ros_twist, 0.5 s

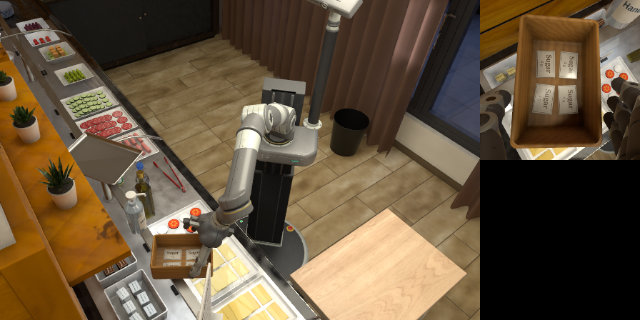R 772 -220 1350, 3 -46 -89, -98 -19 6, 147, tips 0 -87 176, 30 84 178, 0 84 178, -30 84 178. Camera 1512 -1 2512, -71 -8 -70, -15 99 4

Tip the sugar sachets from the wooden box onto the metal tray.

twist: {linear: {x: 0.000, y: -0.002, z: -0.053}, angular: {x: 0.00, y: 0.00, z: 0.00}}
gripper: {position: 0.136}
thumb: {thumb_x: 0.000, thumb_y: 0.001, thumb_z: 0.000}
index: {index_x: 0.000, index_y: -0.013, index_z: 0.000}
middle: {middle_x: 0.000, middle_y: -0.013, middle_z: 0.000}
ring: {ring_x: 0.000, ring_y: -0.001, ring_z: 0.000}
